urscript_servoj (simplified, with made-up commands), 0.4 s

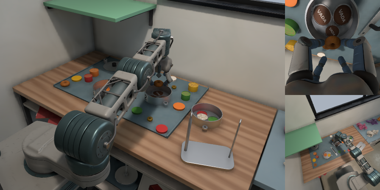R joints 86 -94 71 21 -19 67 -46, 692 -21 89, 33 18 -93, 24 93 27, 65, tips 0 -44 157, 45 0 158, 0 40 157, -40 0 157. Torso joints 582. Base. Camera -223 -524 667, 70 46 -55, 56 -83 2
servoj([1.5013, -1.6375, 1.2315, 0.3625, -0.3391, 1.1619, -0.8023])
rq_move(151)
set_thumb([0.000, -0.044, 0.157])
set_index([0.045, 0.000, 0.158])
set_middle([0.000, 0.040, 0.157])
set_ring([-0.040, 0.000, 0.157])
set_torso([0.582])
set_base([0.000, 0.000, 0.0000])

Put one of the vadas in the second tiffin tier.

servoj([1.5400, -1.6736, 1.2703, 0.3572, -0.3167, 1.1306, -0.8292])
rq_move(156)
set_thumb([0.000, -0.041, 0.157])
set_index([0.041, 0.000, 0.156])
set_middle([0.000, 0.040, 0.156])
set_ring([-0.040, 0.000, 0.156])
set_base([0.000, 0.000, -0.0004])
